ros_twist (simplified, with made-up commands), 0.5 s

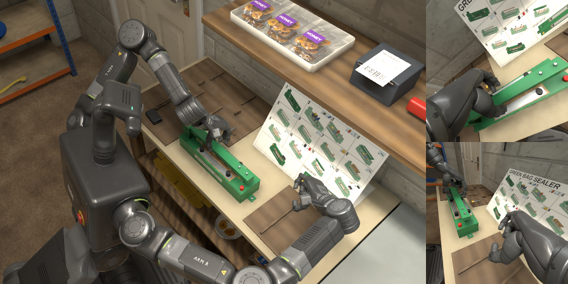R 526 -303 943, -28 44 -85, 64 75 18, 21, tips 16 22 106, 17 72 108, 6 43 74, -10 40 66, -22 39 59. L 439 2 926, -8 -5 -100, -98 -17 8, 44, tips 15 -15 125, 23 -80 127, 6 -68 122, -10 -40 66, -22 -39 59. Base. Camera -15 -746 2000, 32 55 -77, 86 -51 0

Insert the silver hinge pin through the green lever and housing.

right_twist: {linear: {x: 0.000, y: 0.000, z: 0.000}, angular: {x: 0.00, y: 0.00, z: 0.00}}
right_gripper: {position: 0.020}
right_thumb: {thumb_x: 0.000, thumb_y: 0.000, thumb_z: 0.000}
right_index: {index_x: 0.000, index_y: 0.000, index_z: 0.000}
right_middle: {middle_x: 0.000, middle_y: 0.000, middle_z: 0.000}
right_ring: {ring_x: 0.000, ring_y: 0.000, ring_z: 0.000}
right_little: {little_x: 0.000, little_y: 0.000, little_z: 0.000}
left_twist: {linear: {x: 0.000, y: 0.000, z: 0.000}, angular: {x: 0.00, y: 0.00, z: 0.00}}
left_gripper: {position: 0.072}
left_thumb: {thumb_x: 0.002, thumb_y: 0.037, thumb_z: -0.006}
left_index: {index_x: -0.011, index_y: -0.032, index_z: -0.007}
left_middle: {middle_x: 0.001, middle_y: 0.030, middle_z: -0.073}
left_ring: {ring_x: 0.000, ring_y: 0.000, ring_z: 0.000}
left_little: {little_x: 0.000, little_y: 0.000, little_z: 0.000}
cmd_vel: {linear: {x: 0.000, y: 0.000}, angular: {z: 0.000}}
